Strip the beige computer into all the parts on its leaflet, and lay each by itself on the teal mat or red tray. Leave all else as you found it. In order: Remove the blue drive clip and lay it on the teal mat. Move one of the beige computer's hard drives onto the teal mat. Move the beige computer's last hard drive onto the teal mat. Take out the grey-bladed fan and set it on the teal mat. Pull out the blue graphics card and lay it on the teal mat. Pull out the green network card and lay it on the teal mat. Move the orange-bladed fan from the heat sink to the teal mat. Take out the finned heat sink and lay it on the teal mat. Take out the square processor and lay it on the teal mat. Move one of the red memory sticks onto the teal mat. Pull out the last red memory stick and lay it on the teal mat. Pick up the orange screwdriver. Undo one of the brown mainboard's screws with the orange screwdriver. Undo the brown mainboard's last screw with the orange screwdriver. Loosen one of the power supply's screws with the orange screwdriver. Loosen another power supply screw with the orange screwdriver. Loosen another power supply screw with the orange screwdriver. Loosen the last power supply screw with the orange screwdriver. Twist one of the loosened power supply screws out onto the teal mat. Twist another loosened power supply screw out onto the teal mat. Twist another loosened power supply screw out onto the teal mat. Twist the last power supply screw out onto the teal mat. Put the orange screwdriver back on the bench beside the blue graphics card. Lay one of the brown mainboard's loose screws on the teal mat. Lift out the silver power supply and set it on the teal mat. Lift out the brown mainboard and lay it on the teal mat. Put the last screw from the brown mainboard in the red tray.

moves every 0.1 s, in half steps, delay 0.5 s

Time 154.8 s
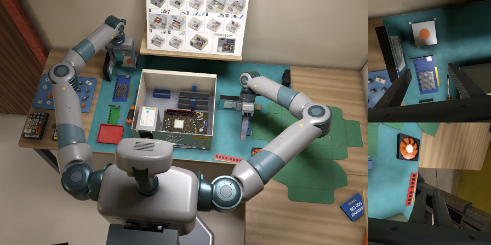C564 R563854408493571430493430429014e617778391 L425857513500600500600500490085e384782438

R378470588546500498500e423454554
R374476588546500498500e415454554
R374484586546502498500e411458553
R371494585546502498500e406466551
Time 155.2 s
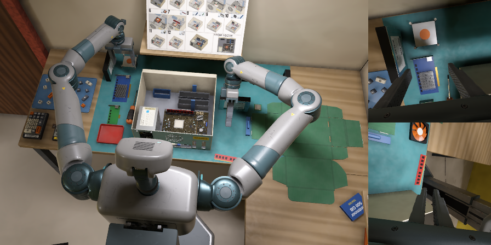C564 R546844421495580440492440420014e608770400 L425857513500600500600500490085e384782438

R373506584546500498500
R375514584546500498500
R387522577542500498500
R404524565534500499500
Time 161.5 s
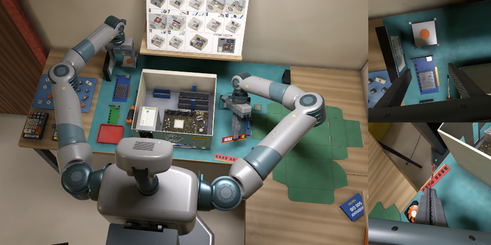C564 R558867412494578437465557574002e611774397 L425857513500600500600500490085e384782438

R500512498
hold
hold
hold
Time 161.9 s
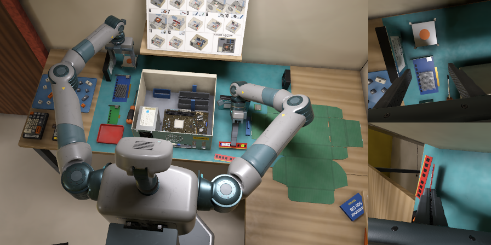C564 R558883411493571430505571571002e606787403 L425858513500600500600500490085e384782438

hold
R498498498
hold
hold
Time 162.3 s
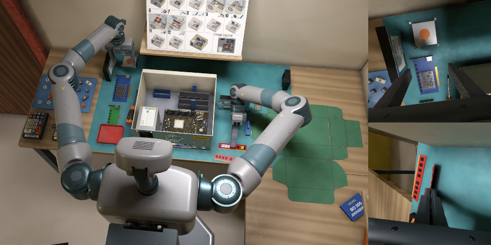C564 R558887411493571430507570571002e605788403 L425857513500600500600500490085e384782438

R498496502500500500512
R499492506500500500518
R499492510
R500494516
R502496518
R502496518
R501498512
hold
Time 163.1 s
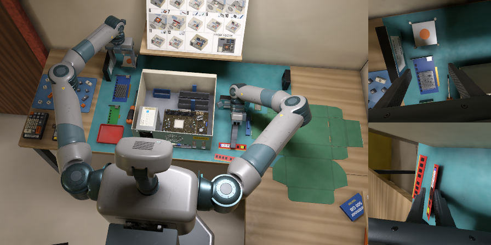C564 R558886411493571430507571570020e605788404 L425857513500600500600500490085e384782438

hold
hold
hold
R500468502 L501506486500500498460
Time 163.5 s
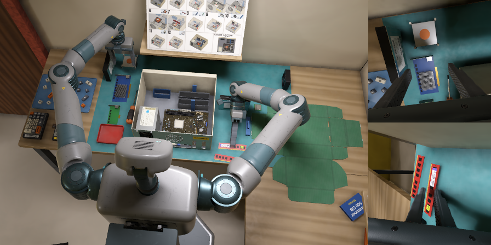C564 R558886415493571430507571571020e604788405 L425858513500600500600500490085e384782438

R500436504 L504516474500500496460
R501396506 L507530445499502490463
R500376502 L512540418498502484500
R498372498 L516542394498504480500
R498386496 L521536378498504478500e401526455
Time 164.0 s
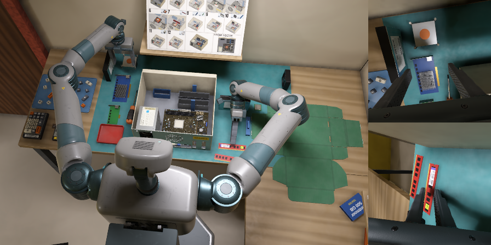C564 R558886416493571430507570571020e603789405 L425857513500600500600500490085e384782438

R500420496e503460494 L524526369498504476500e401520451
L525522363496504476500
L525518363496504480500
R500494498 L523520365496502484500
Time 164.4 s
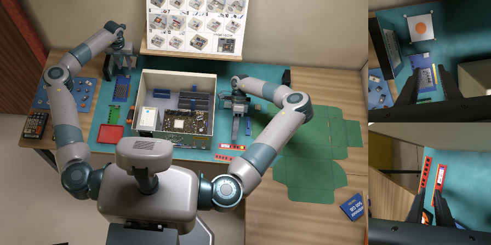C564 R559873417493571430507570571020e606781403 L426862507504600499599496490040e376784435

L521524381497502490500
L517528400
L512522433
hold
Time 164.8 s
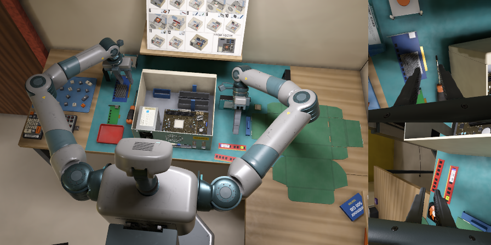C564 R558859416493571430507570571020e608773401 L429867488515599499598485488040e360787428

L502504484498500498500
hold
hold
hold
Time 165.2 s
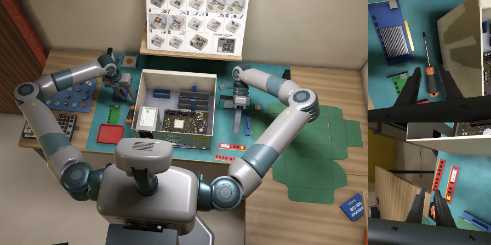C564 R558858416493571430507570571020e608773401 L433871469521598498597479487040e350790421

hold
hold
L502498498
hold
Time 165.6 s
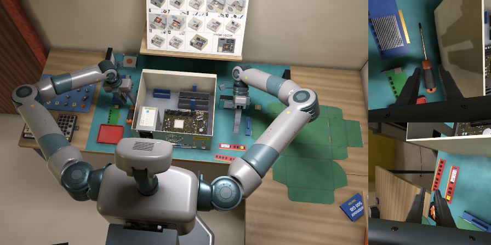C564 R558858417493571430507571571020e608773401 L433873464522597497597478487040e349792420

hold
L504524498
L506548499
L506564499
L506562499e517530508
L504556498e515526507
L502548498e511518505
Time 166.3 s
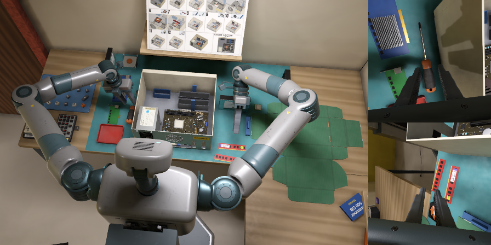C564 R558858416493571430507570571020e608773401 L434873464522597497597477487040e349792420

L500532498e508518503
Le506510503
hold
L500500498
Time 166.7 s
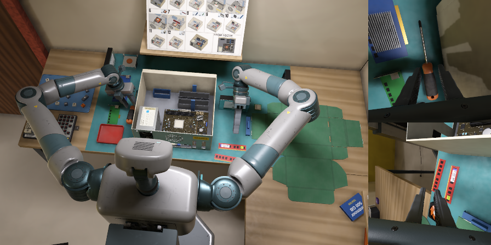C564 R558858417493571430507570571020e608773401 L435882464522597496597477487040e350796420

hold
hold
L500498498500500500460
hold
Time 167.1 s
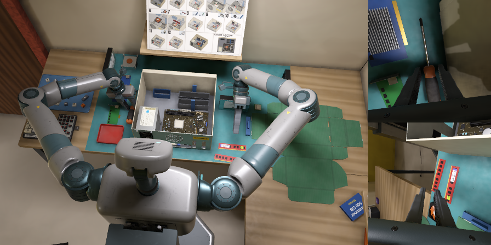C564 R558858416493571430507570571020e608773401 L435887464522597497597477487040e351798421

hold
hold
hold
hold
R490468503509494511500 L500476498
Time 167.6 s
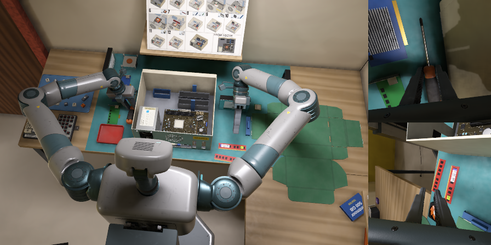C564 R558858416493571430507570571020e608773401 L435888464522597497597477487026e351798421

R479438510518486522500 L500450498
R454412524529478535500 L500416498
R433404535536474541540 L500390496
R414402544540470542540 L498370498
R402404549542466542527 L500358498496496498500
R394408552544464542500 L504352496487482491500e490436497
R390410553544464540500e489480507 L505348493476468482500e487442491
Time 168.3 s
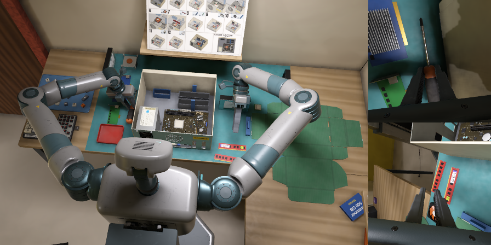C564 R557855417491573432502568573020e609771399 L435885465522597497597477487025e351797421

R390412553546464538500e475466514 L507344491466458477500e487448489
R390412551548462536500 L507342491457452474500e489454489
R388412553549462531500 L509342489451450474500
R390412551551460529500 L509344489447448475500
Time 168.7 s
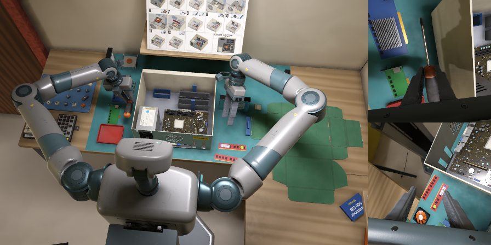C564 R546840424484583447476549584062e610764397 L435867464523597497597477488025e349789420

R390410551553460527500 L509358491450454479500
R390408551554460523500 L509378491454460482500
R392406550554460521500e454458524 L519414488463470487500
R394406550554462517500 L533448487469474489500
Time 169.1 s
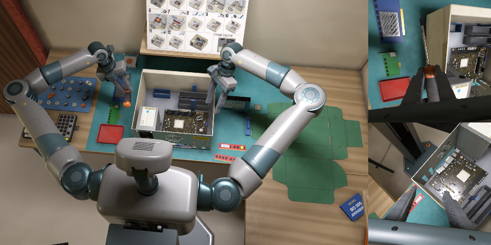C564 R528826433475590464451520585062e607759398 L436843464534593488594467511025e346780418

R404414543546468514500 L564480478463474489500
R419428536535476509500 L596502471455468488500
R448450523521486506500 L623514464443464489500e548538540
R473472511 L639522461435462488500e554540541
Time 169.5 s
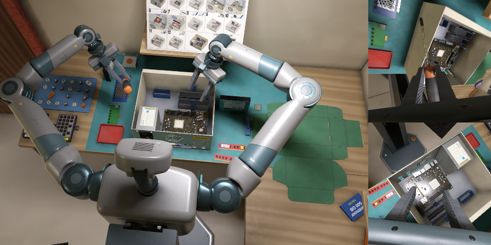C564 R511813441467593484433489573062e601753401 L437820463550583475582464544025e346775417

Re492500505 L647522460429464489500
Re498500502 L647522462427466491500e566558544
L635516467431470493500e570560544
L616516473441476496500e564556536
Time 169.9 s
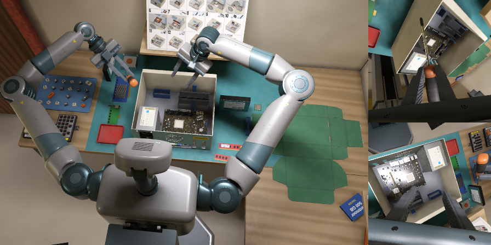C564 R495799449462593501422468554062e594746405 L445815460559574467572471563025e348775419

L579510482459484496500
L543506488
L518500494492496499500
hold
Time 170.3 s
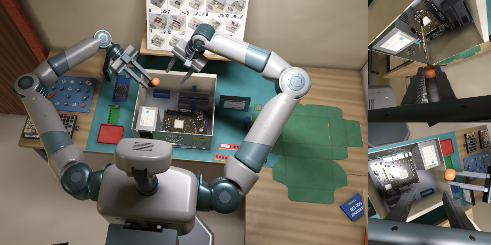C564 R492796451461592504421464550062e591745406 L467818454570556455557495582025e357781426

hold
R500498498
R498504498
R488528501
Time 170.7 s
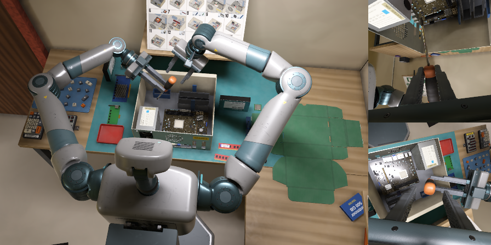C564 R492796451460592504421464550062e591745405 L482820451576542450548516586025e365788430

R476556500
R466578501
R462586502
R464580501
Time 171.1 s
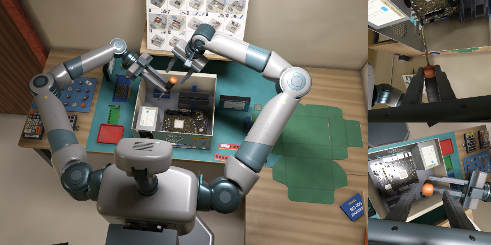C564 R492796451460592504421464550062e591745405 L482821451576541450547517586025e365788430

R470568501
R482542498
hold
R498506496
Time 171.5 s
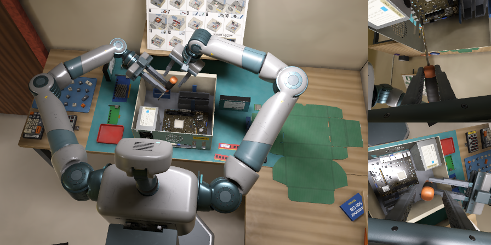C564 R488804451461592504421464550062e590748408 L482821451576541450547517586025e365788430

hold
R500500498
hold
R500498498500500500460
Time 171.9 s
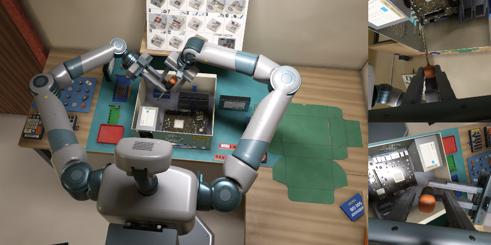C564 R484814452461592503421464550062e587753412 L482821451576541450547517586025e365788430

R500498498500500500460
R500498498500500500460
R500498498502500500490
R500498498502500500490
R500498498502500500490
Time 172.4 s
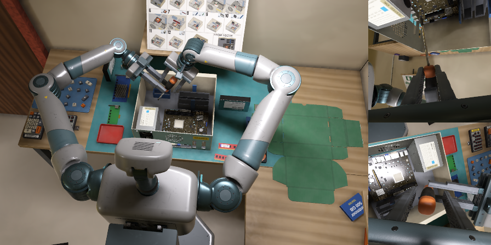C564 R483815452460592504421464550062e587753412 L482821451576541450547517586025e365788430

hold
hold
hold
hold
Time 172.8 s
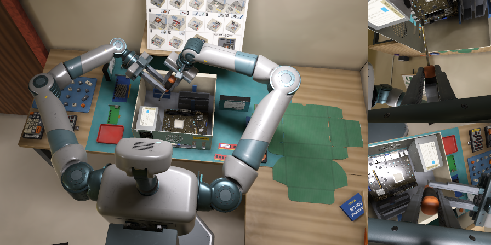C564 R483815452461592504421464550030e586753412 L482821451576541450547517587025e365788430

L502498496500500500525
hold
R500498498500500502500
hold
L490494503
L473486515
L458476526
L449472531
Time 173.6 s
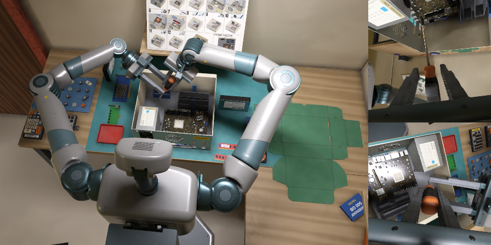C564 R483815452461592504421464550030e586753412 L482820451576541450547517587050e365788430

L456476526
hold
L488490505
hold
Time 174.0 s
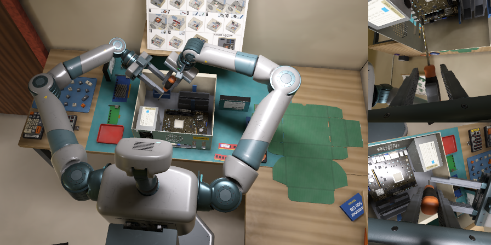C564 R483815452460592504421464550029e587753412 L481820452576541450547517587050e364788430

R502498496
hold
hold
R498514502507482493500 L477490508508504501500
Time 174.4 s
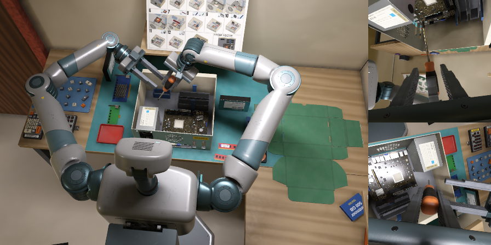C564 R483815452460592504421464550029e587753412 L474817456576541450547517587050e362787429

R495530509513462487500 L453482516520508504500
R489550515518442478500 L427478513539516506500
R484558518522430476500 L410480503555524511500e464446477
R484564518522420474500 L401482489566532514500e457438472
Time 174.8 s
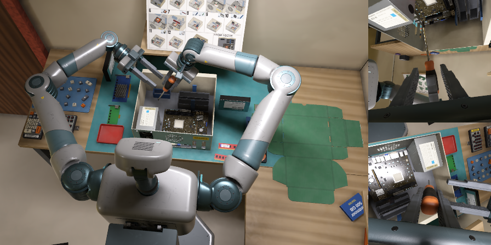C564 R483815452460592504421464550029e587753412 L473816457576541450547517587050e362787429

R484564518521416472500 L398482480568536516500e453440466
R486564519517414472500 L399482471568542518500e452446462
R486564521515414472500 L399482469566544520500e456446462
R486566523512414475500 L399480469562548522500
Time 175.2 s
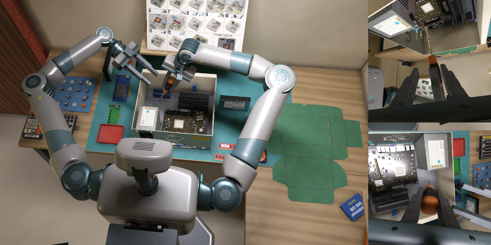C564 R482820453467594502410468530029e583755415 L466814459573549452551507585050e360784428

R488564523508414475500 L399480469559550525500
R492558517504422478500 L399478469557554527500
R495548513502434482500 L401476469553556527500
R499532506503456488500 L399474469549558529500
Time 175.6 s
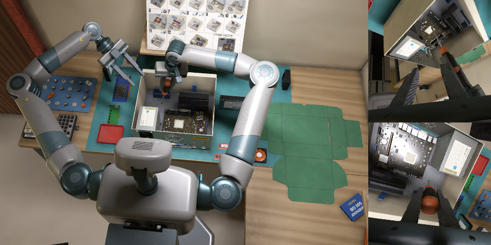C564 R480831457481598500403481484029e572758421 L450811456560570461568482572050e352775422

R502516502501476494500 L400472467545560532500e473464464
L401470469544562536500
L401468469540560536500
L409470472533556535500
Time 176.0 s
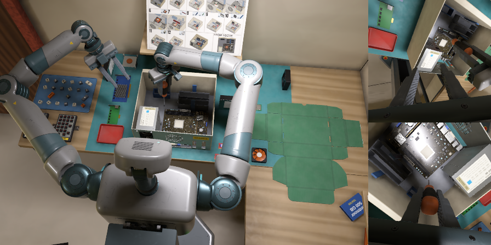C564 R478841461495600498419495442029e560764426 L434809452541587474586472542050e344767415

L422472477525548532500
R500498498 L448480485516532523500
L473488491
hold
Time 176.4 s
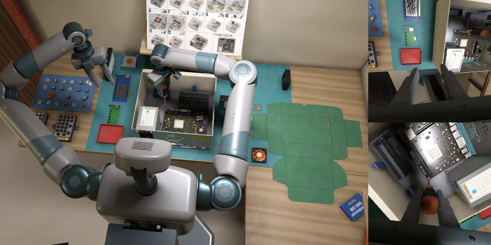C564 R477844461499600498428498431029e555766427 L417805447519598488598482506050e339762408

L500496498500502504500
L502498498
hold
hold
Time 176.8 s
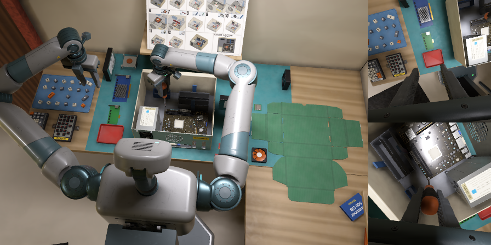C564 R477844461499600498428498431029e555766427 L406801444502600500598498480050e335759403

hold
R504496496
L504498496
hold
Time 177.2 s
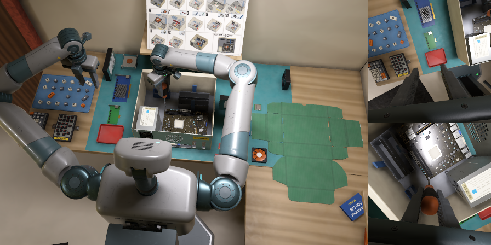C564 R477844462499600498428498431029e555766427 L405801444500600500598500478050e335759403

hold
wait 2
R502506498502498500500
R502514498
R502522496502496500500
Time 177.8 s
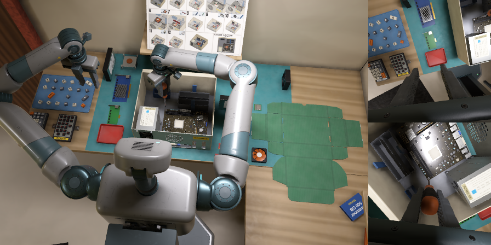C564 R478844461499600498428498431029e555766427 L405801444500600500598500478050e335759403

R502524496500496500500
R502524498500496500500
R504522498500496500500
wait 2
R502500498
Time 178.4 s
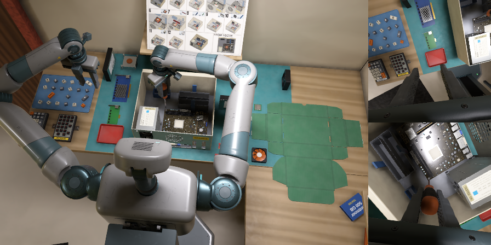C564 R477846461499600499429499430029e555767428 L405801444500600500598500478050e335759403

hold
hold
R502500496
R502502496
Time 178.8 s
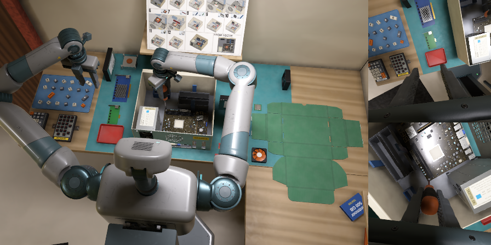C564 R478850461499600499430499428029e555769428 L405801444500600500598500478050e335759403

R502506496
R502506498
R502506498
R502506498
R502508498
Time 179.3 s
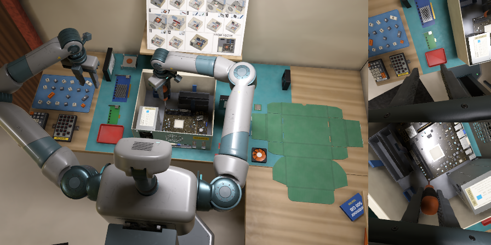C564 R478850461499600499430499428029e555769428 L405801444500600500598500478050e335759403

R502508498
R502510498
R502498498
hold
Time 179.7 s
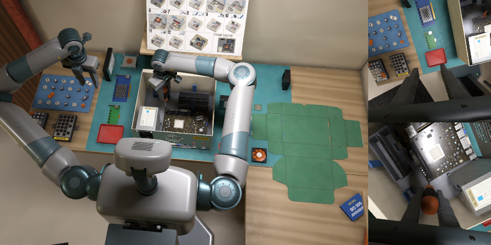C564 R478852461499600499430499428029e555770428 L405801444500600500598500478050e335759403

hold
hold
hold
hold
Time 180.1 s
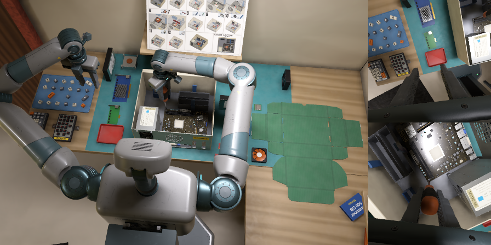C564 R478852461499600499430499428029e555770428 L405801444500600500598500478050e335759403

R502502498
R502506500500500502500
hold
R502506498500492502500
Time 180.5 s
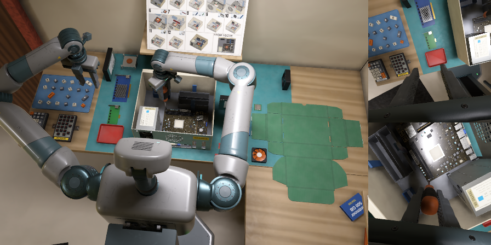C564 R478852461499600499430499428029e555770428 L405801444500600500598500478050e335759403

R502506498502456502500
R502506500502412502500
R502506500502378502500
R502506500502360500500
R502506500502354500500
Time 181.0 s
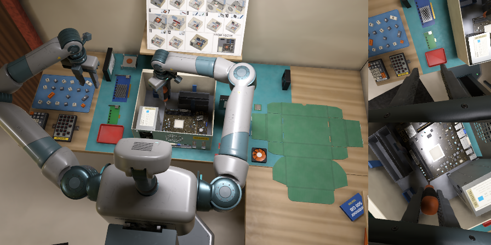C564 R478852461499600499430498428029e555771428 L405801444500600500598500478050e335759403

R502506502500352500500
R502504502500352500500e492514503
R502504502500350500500
R502504500502350500500
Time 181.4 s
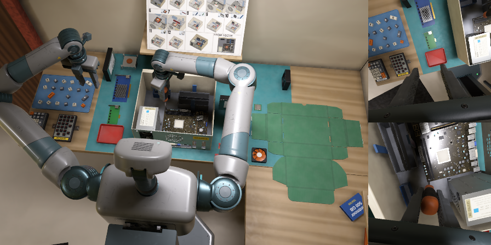C564 R478852461499600499460499408029e555772428 L405801444500600500598500478050e335759403

R502504500502350500500
R502504500502352502500
R502504502502352502500
R500504500502352502500e502506500
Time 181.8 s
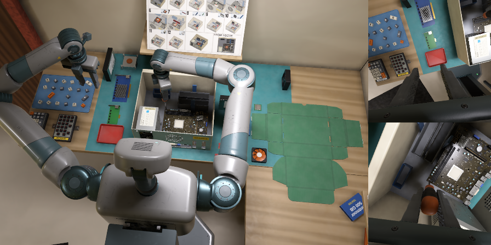C564 R478852462501600498537498407029e555774429 L405801444500600500598500478050e335759403

R500504500504352500500
R500504500504350500500
R500504500504358500500
R500504500502396500500
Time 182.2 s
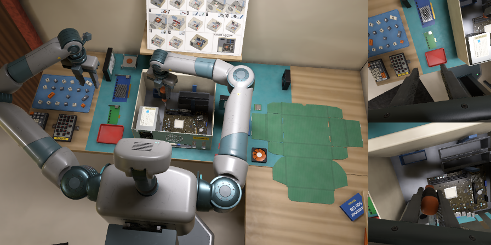C564 R478852462501600499593498463029e555776429 L405801444500600500598500478050e335759403

R502504500502440502500
hold
R502504500
hold
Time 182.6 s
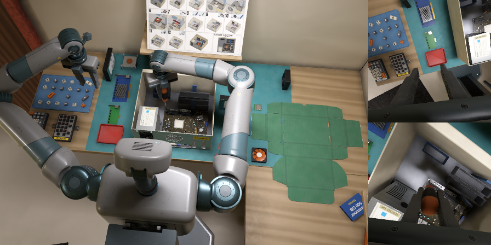C564 R477852462501600500591499541029e555776429 L405801444500600500598500478050e335759403

hold
R502494500
R504486498502508502500
R504484498500546502500
